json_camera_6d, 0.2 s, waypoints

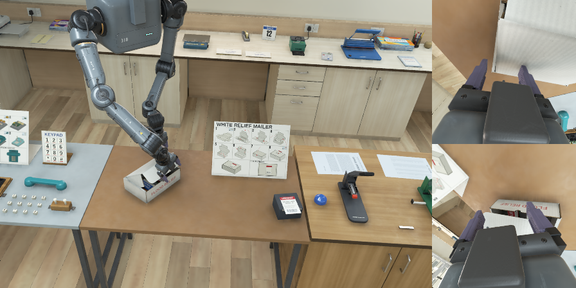R -218 136 1927, 20 49 85, -57 76 -31, 94. L -300 48 2105, 5 81 58, -62 48 -62, 70. Base. Camera 1442, 4 -80 -59
{"right": {"position": [-0.218, 0.136, 1.927], "rotation": [0.799, 0.419, -0.431, -0.567, 0.764, -0.308], "gripper": 0.094}, "left": {"position": [-0.300, 0.048, 2.105], "rotation": [0.787, 0.332, -0.521, -0.616, 0.483, -0.622], "gripper": 0.070}, "base": [0.000, 0.000, 0.000]}

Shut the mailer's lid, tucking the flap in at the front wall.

{"right": {"position": [-0.202, 0.135, 1.969], "rotation": [0.801, 0.415, -0.432, -0.566, 0.761, -0.318], "gripper": 0.054}, "left": {"position": [-0.299, 0.049, 2.106], "rotation": [0.787, 0.332, -0.520, -0.615, 0.485, -0.621], "gripper": 0.070}, "base": [0.000, 0.000, 0.000]}
